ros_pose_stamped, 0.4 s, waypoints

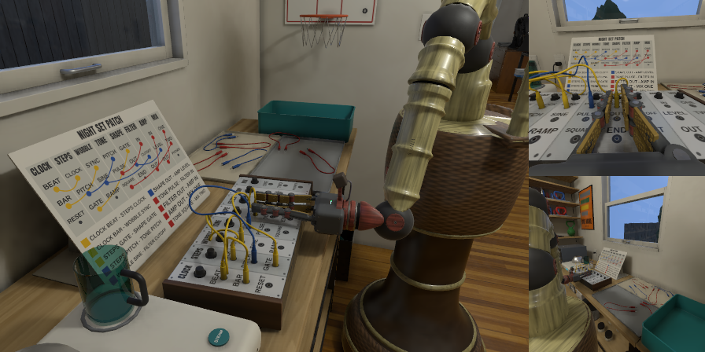R 639 324 927, 95 -30 0, -30 -95 3, 17. Base. Camera 687 1012 1318, -7 -90 -42, -100 8 0
pose: {position: {x: 0.6394, y: 0.3236, z: 0.9274}, orientation: {x: 0.699, y: -0.099, z: 0.698, w: 0.118}}
gripper: {position: 0.0172}
base: {forward: 0.0000, left: 0.0000, turn_left: 0.000}

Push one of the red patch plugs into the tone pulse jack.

pose: {position: {x: 0.5582, y: 0.3495, z: 0.9347}, orientation: {x: 0.700, y: -0.099, z: 0.698, w: 0.119}}
